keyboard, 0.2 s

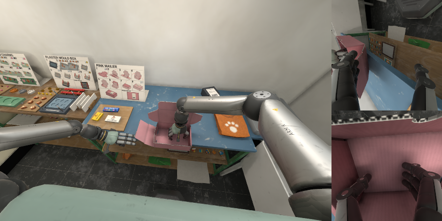R 85 700 372, 0 100 1, -100 0 10, 71, tips 0 -45 145, 23 42 146, 0 43 146, -23 44 146. L -243 686 318, 71 70 5, -70 71 10, 126, tips 0 76 145, 23 -74 147, 0 -74 147, -23 -75 146. Base. Head 6 49. Camera 1539, 0 75 66, 100 0 0

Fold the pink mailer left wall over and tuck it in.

L> r12 s24 k1 e1 j1 x1
